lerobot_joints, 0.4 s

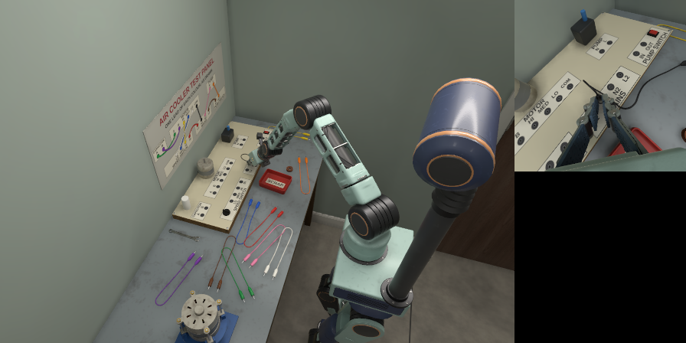R joints 41 57 3 95 12 -10 -13, 566 -433 59, 47 -39 -79, -64 -77 0, 11. Torso joints 428. Base. Camera 130 694 1245, 24 -65 -72, -95 -32 -2
{"j1.pos": 41.1, "j2.pos": 56.9, "j3.pos": 3.2, "j4.pos": 94.7, "j5.pos": 12.4, "j6.pos": -9.6, "j7.pos": -13.5, "grip.pos": 8, "t1.pos": 428.2, "forward.pos": 0.0, "left.pos": 0.0, "turn_left.pos": 0.0}

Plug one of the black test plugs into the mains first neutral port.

{"j1.pos": 40.9, "j2.pos": 56.8, "j3.pos": 2.9, "j4.pos": 94.5, "j5.pos": 12.5, "j6.pos": -9.1, "j7.pos": -13.4, "grip.pos": 16, "t1.pos": 428.7, "forward.pos": -0.3, "left.pos": 0.1, "turn_left.pos": 0.0}
